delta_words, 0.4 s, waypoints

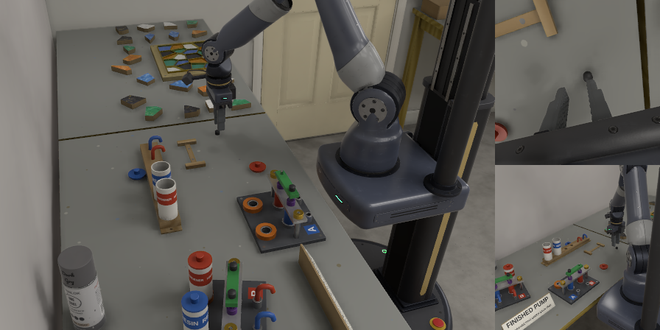R -65 761 1294, 0 100 0, -29 0 96, 27. Base. Camera 808, 1 57 82, 100 -2 0

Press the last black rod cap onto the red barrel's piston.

R left 8 down 5 away 17 tipaway 0 B500500500
